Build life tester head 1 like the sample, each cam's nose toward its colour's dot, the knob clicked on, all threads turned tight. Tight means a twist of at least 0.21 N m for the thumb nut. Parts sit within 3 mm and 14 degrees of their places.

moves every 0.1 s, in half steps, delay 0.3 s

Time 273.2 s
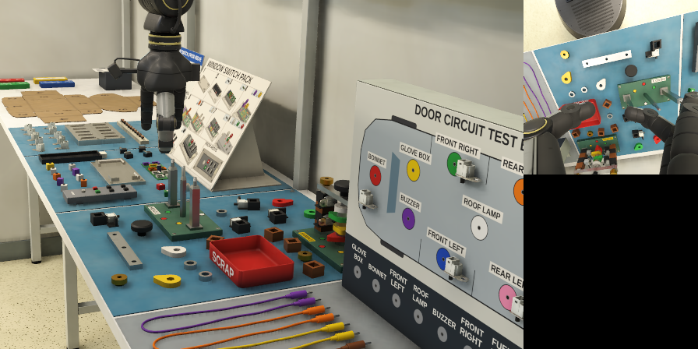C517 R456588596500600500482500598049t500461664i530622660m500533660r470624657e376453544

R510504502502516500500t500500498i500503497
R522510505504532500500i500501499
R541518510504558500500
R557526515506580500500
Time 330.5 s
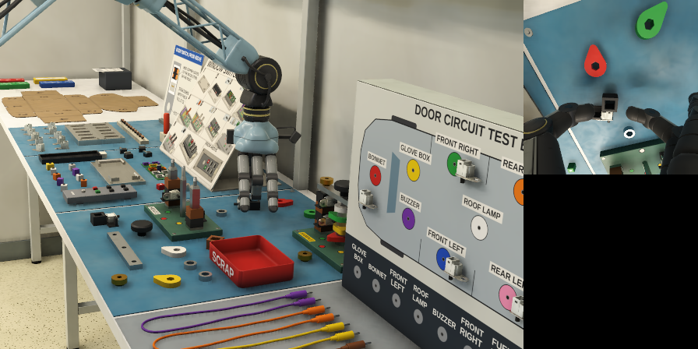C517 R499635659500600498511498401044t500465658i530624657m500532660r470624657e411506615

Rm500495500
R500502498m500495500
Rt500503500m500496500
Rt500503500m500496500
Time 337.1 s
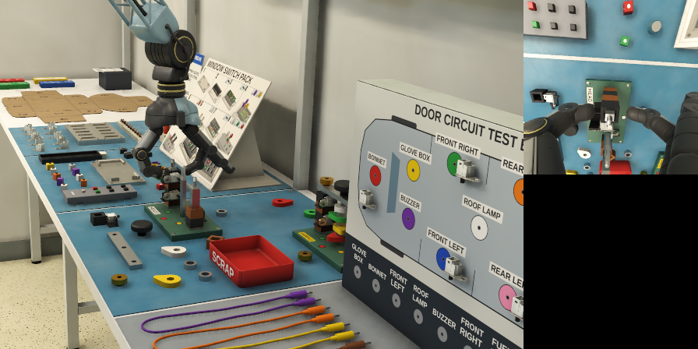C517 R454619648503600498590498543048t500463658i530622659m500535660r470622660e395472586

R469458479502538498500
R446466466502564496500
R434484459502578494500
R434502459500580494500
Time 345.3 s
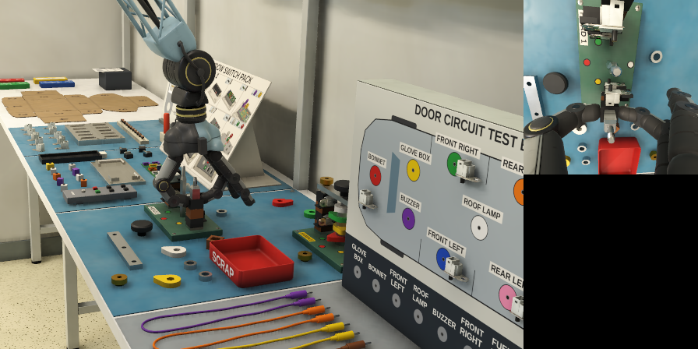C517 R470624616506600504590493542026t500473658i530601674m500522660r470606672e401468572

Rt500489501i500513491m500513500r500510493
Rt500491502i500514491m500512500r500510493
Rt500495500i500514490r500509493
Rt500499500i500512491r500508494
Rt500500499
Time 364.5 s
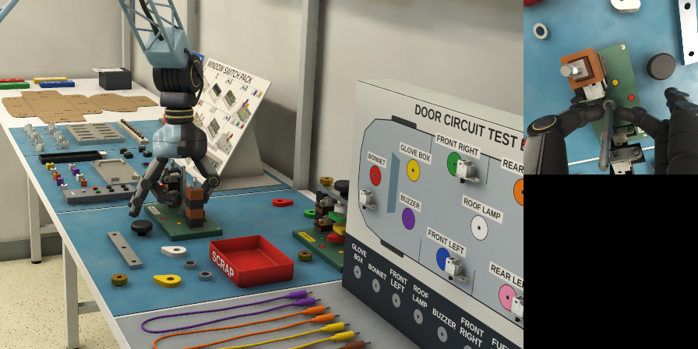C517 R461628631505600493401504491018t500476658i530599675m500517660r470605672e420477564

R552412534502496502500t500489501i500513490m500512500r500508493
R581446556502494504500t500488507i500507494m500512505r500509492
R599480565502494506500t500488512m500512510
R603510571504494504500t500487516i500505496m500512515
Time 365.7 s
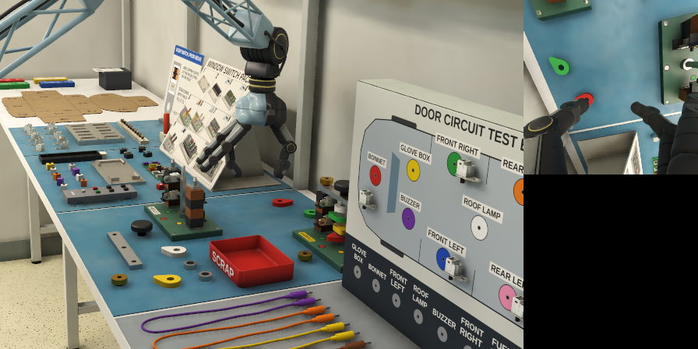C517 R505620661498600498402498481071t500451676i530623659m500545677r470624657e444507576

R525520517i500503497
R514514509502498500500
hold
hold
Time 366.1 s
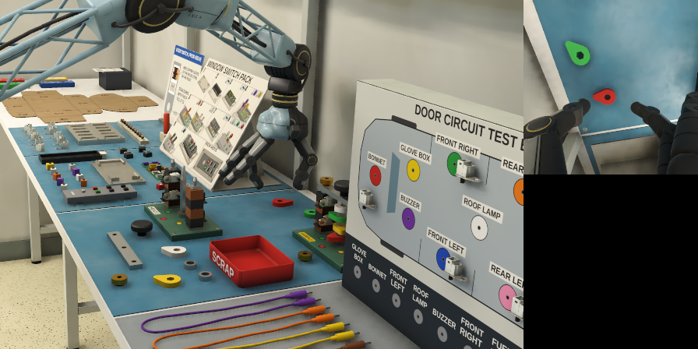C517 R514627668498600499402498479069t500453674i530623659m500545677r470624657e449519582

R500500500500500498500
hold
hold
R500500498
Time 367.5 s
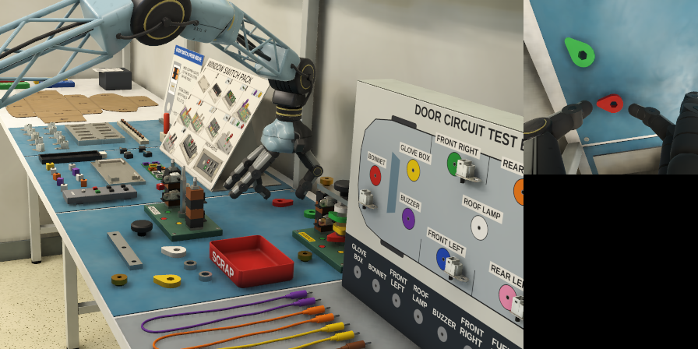C517 R516635668498600500403498477056t500459666i530621660m500538667r470624657e451524583

R500508500t500502497m500496499
R500510498t500503497m500495500
Rt500503498m500499500
Rt500501502m500496498
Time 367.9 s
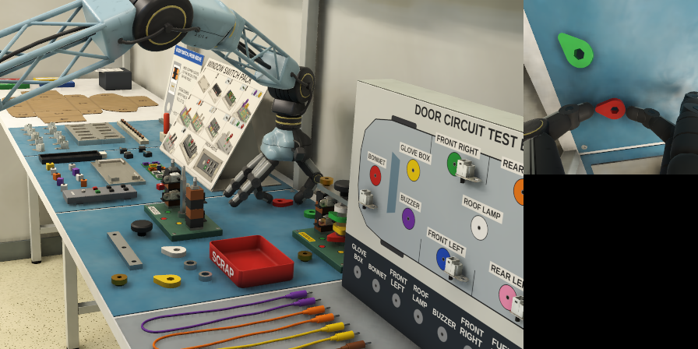C517 R516639668498600500403498477048t500462660i530621660m500533660r470624657e452526583

R500502500t500508500i500499500m500486494r500496504
Rt500513498i500496503m500478490r500493506
Rt500515496i500493506m500476489r500493506
Rt500516495i500494504m500476490r500492506
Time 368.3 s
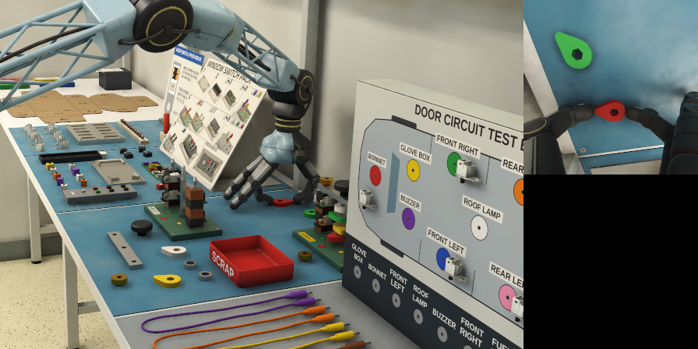C517 R516640667498600500403498477046t500463658i530621660m500532660r470624657e452526583

Rt500516493i500495504r500492506
Ri500495504m500478491r500492506
R500504500i500492505r500492505
R500494500i500496503r500492505
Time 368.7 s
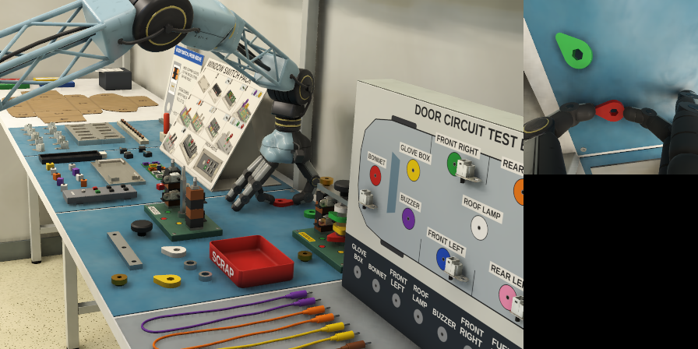C517 R516639667498600500403498477041t500464659i530613667m500529659r470616664e452526583

R498482500500502500500t500514494i500497502m500477490r500492505
R486464499500510498500m500477489r500492505
R466446496500520498500r500492505
R439432489500540498500
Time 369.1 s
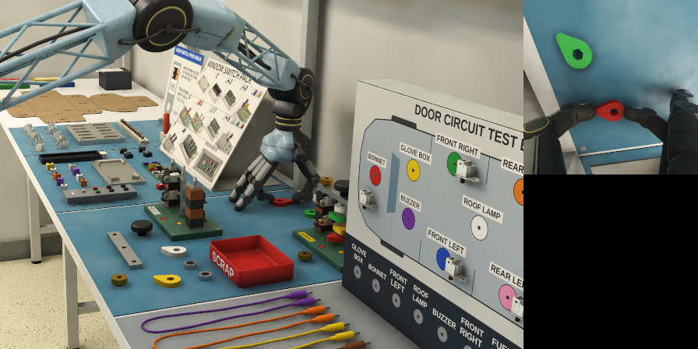C517 R516638667498600499403498477041t500465659i530607671m500529660r470607670e452525583

R419428482500558500500i500499501r500496502
R411426476500572500500
R413428472500580500500
R420438468500586500500i500500499r500499500
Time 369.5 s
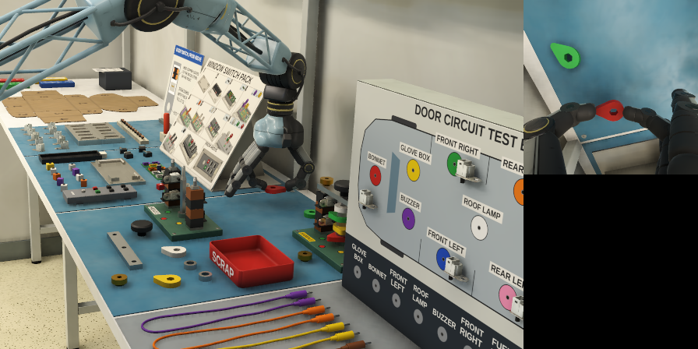C517 R507627666499600500400499498041t500465659i530608670m500529660r470599675e443508580

R426452463500590500500
R432466461498592500500
R438476461498594502500r500498501
R444484459498594502500
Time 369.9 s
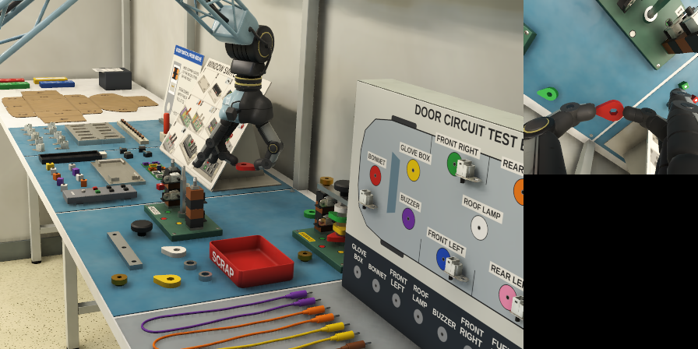C517 R492615661500600501412499547041t500465659i530605672m500529660r470597676e431492577

R448488454498594500500
R452488456498594500500
R456486456498596500500
R460488454498596502500
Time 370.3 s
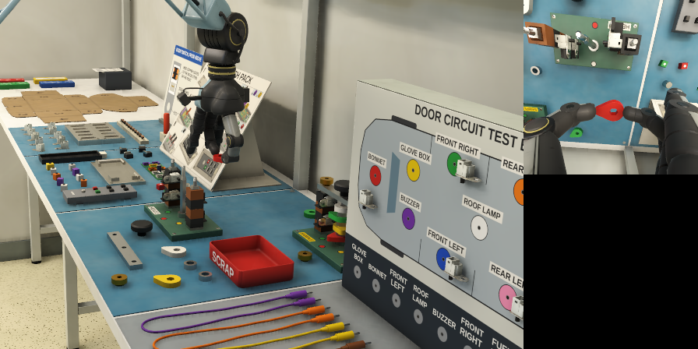C517 R477609651501600501469499595041t500465659i530602674m500529660r470595676e413476575

R462490454498596502500
R464490452498598500500
R470488453498592500500
R476490461500576500500
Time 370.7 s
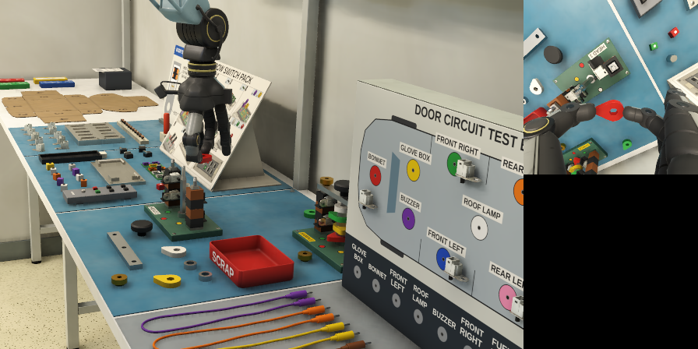C517 R468607642501600500538500593041t500465659i530602674m500529660r470595677e401469574

R483494473500556500500
R489496482498536502500
R496496490498520502500
R498500496
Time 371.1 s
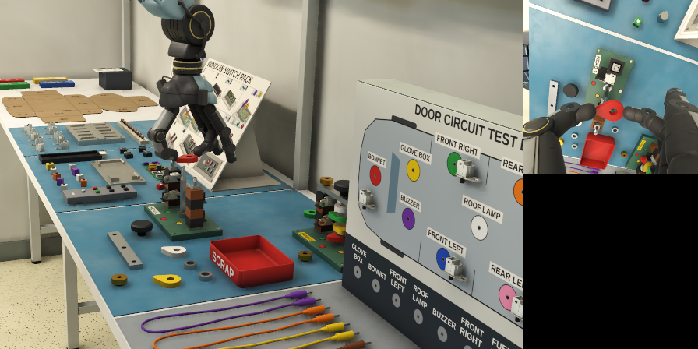C517 R462605633501600500584500554041t500465659i530602674m500529660r470595677e393465572

R498500498
hold
R502500500500500500500
hold
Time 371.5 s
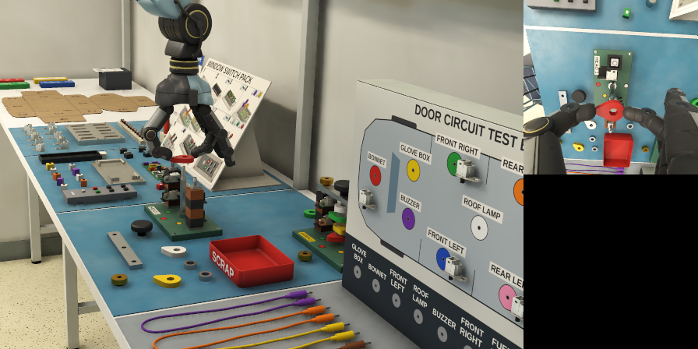C517 R461604631500600499590501543041t500465659i530602674m500529660r470595677e392464572

R500500500
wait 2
R496510504504504500500
R494522506508508500500
R496532504508506500500
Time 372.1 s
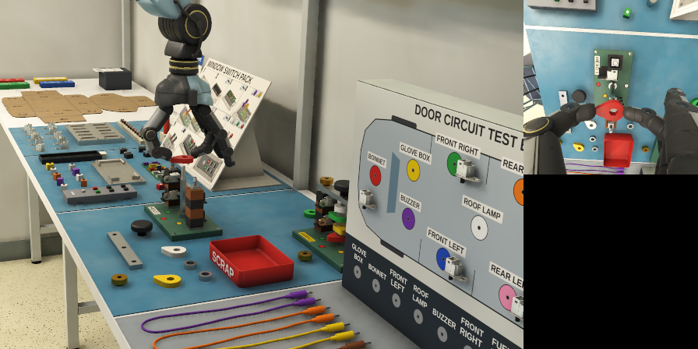C517 R461604631500600499590501543041t500465659i530602674m500529660r470595677e392464572

R498536500
R500532500
R500526500
R500522500
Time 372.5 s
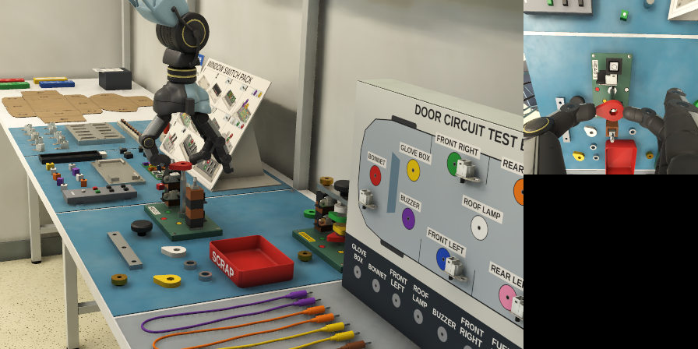C517 R460610632500600503592499539041t500465659i530602674m500529660r470595677e394465573

R500526498
R500544498
R500560500
R500568500
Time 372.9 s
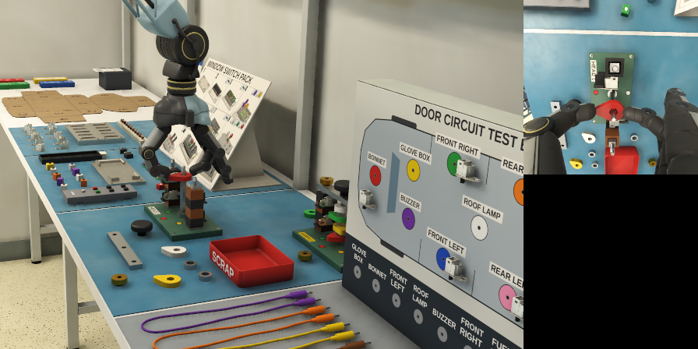C517 R460616632500600503592499539041t500465659i530602674m500529660r470595677e396467575

R500564500
R500546500
R500528500
hold
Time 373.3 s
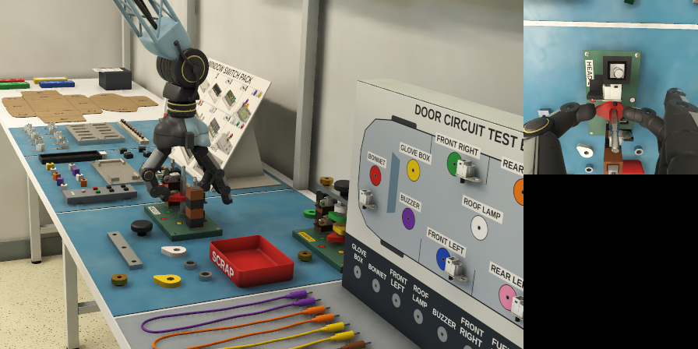C517 R460629632500600503592499539041t500465659i530602674m500529660r470595677e402473580

R498504500
hold
R500500500
Rt500513494i500506497m500481491
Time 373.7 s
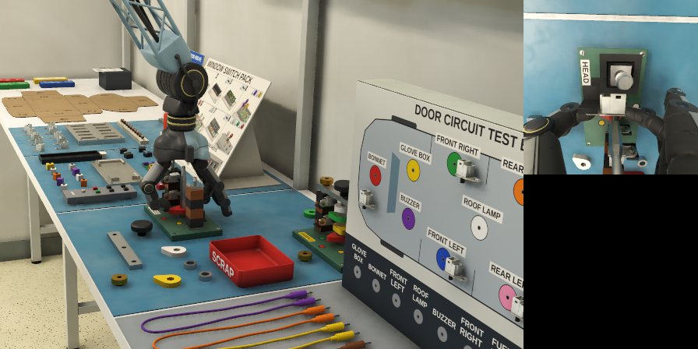C517 R460633632500600503592499539041t500465659i530602674m500529660r470595677e404474582

Rt500505498i500502499m500492497
Rt500500501i500499500m500500501
Ri500497502m500501500
Rt500499501
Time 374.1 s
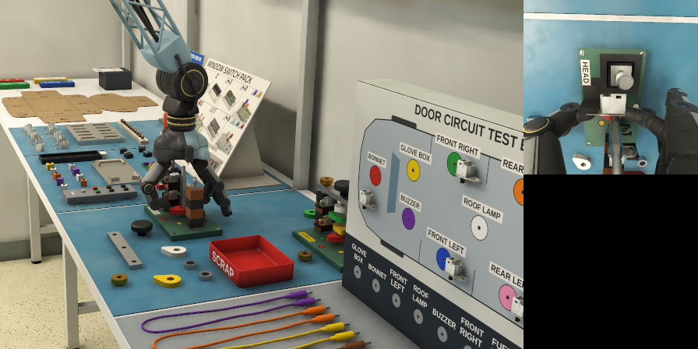C517 R460633632500600503592499539041t500465659i530605672m500529660r470595677e404474582

Rt500499502i500497502m500502500
Rt500497504i500504498m500504500r500505497
Rt500489511i500509494m500509506r500511494
Rt500492509i500516489m500509507r500517491
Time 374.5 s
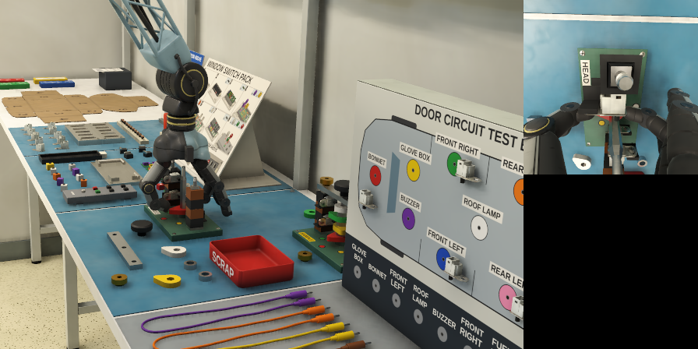C517 R460633632500600503592499539042t500464660i530602674m500530660r470595677e404474582

Rt500496505i500512492r500519488
Ri500515488r500516489
Rt500499499m500500501r500511492
Rt500501496m500500501r500509493
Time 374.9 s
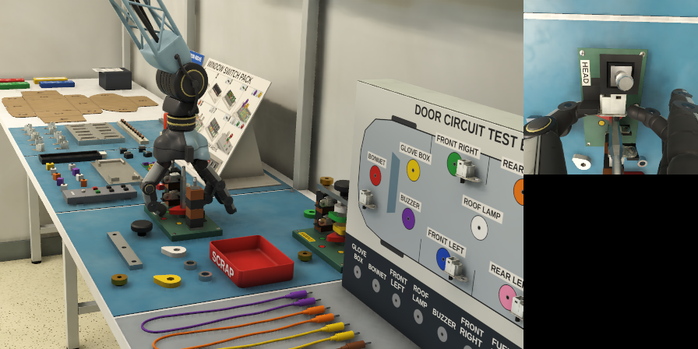C517 R460633632500600503592499539060t500456669i530613667m500539666r470611668e404474582

Rt500502496i500506495
Rt500503496r500503497
hold
R500498500
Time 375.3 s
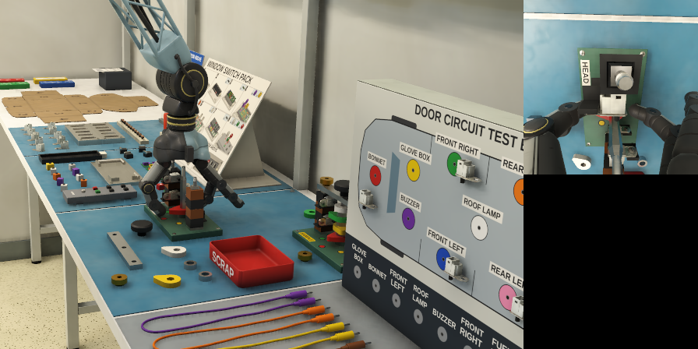C517 R460633632500600503592499539060t500456668i530622659m500540667r470623659e404474582

R500490500r500503497
R500482498
R504472494500502500500r500504496
R512466489500506500500
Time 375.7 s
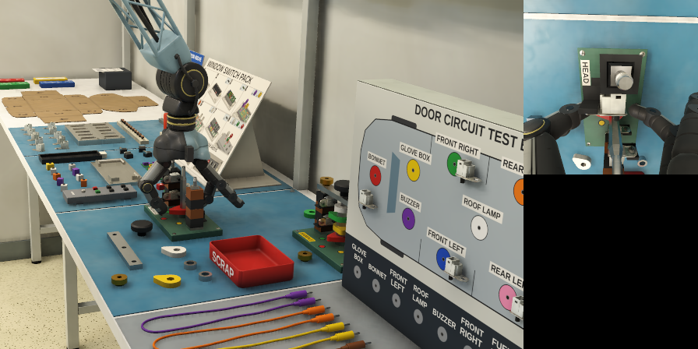C517 R460632632500600503592499539058t500459665i530625657m500540668r470622660e404474582

R527448479500516498500
R544430466500524496500r500503497
R558416453500532494500
R566416447498536494500r500503497
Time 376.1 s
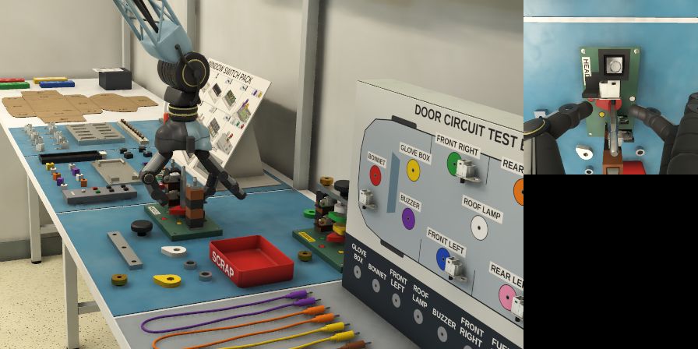C517 R463624630501600503594498534058t500458665i530625657m500540668r470622660e401471578

R573436442498540494500
R581468436498542494500
R585512436498544494500r500503497
R585554436496542492500
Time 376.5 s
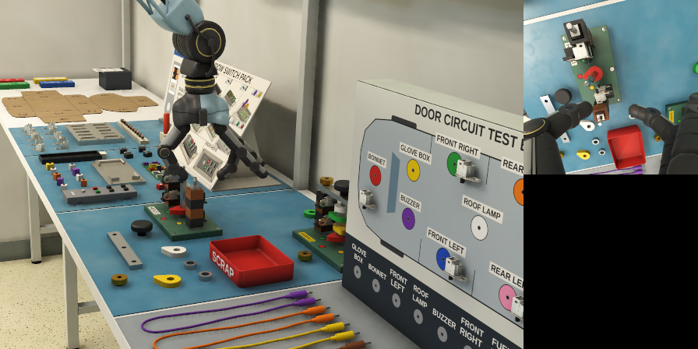C517 R476608619505600502599494510058t500458665i530625657m500540668r470621660e396466571

R581594442496534492500t500518498
R574622452495526488500t500532498r500503497
R531596477498514490500t500512499
R504560492t500503500r500503497
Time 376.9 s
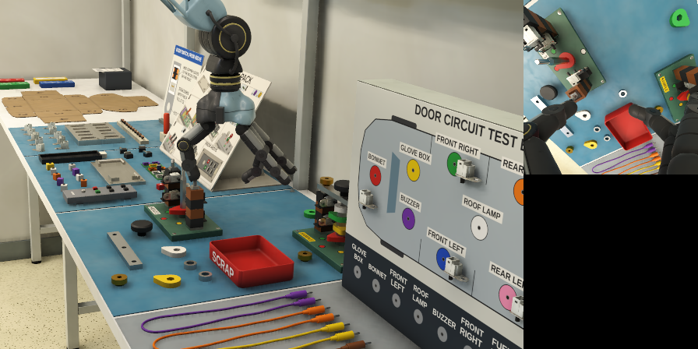C517 R492614607506600499598494481068t500449666i530625657m500540668r470620661e405471574

R500544500t500498501r500503497
R500530502r500503497
R498514500r500503497
Rt500499500r500503497
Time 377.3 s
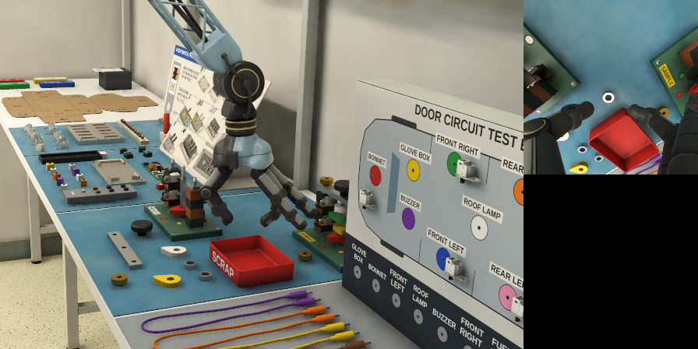C517 R496630604509600498596490475056t500460665i530625657m500540668r470618663e413478579

hold
Rr500505496
Rr500506495
hold
Rr500505496
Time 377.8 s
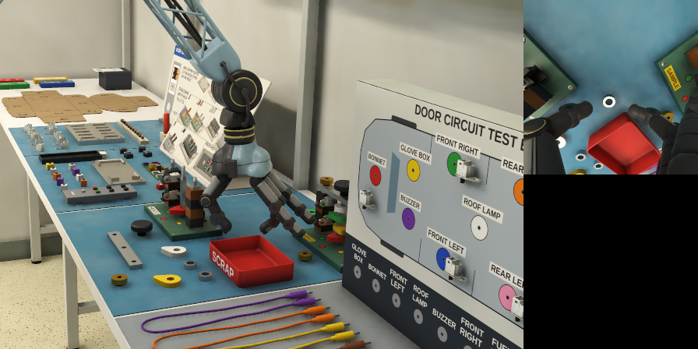C517 R496632604510599498596490475058t500459665i530625657m500540668r470615665e413479580

Rr500505496
Rt500501498m500499498r500506495
R502504500t500504493m500495493
R502510500t500505493m500495493
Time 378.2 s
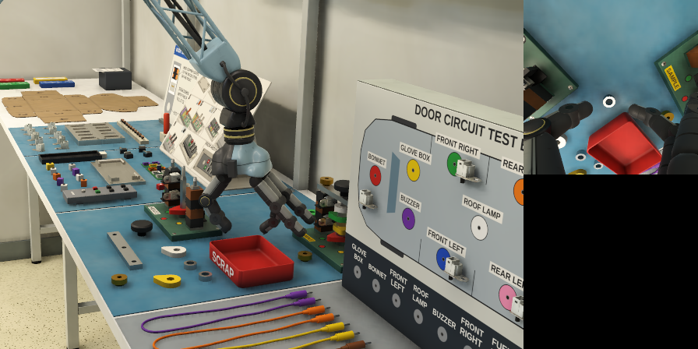C517 R496632604510599498596490475058t500458665i530625657m500540668r470620661e413479580

R502520500m500495495
R502526500m500496498
R500526500t500501499m500496499
R500524500t500501500m500496499
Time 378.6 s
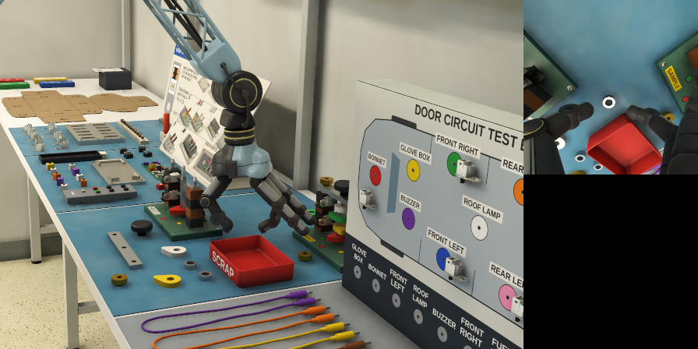C517 R496633604510599498596490475049t500463660i530625657m500535661r470624657e415480580

R500518500t500502501m500495500
R500510500t500503501m500495500
R500504500m500495500
Rt500503500m500495500
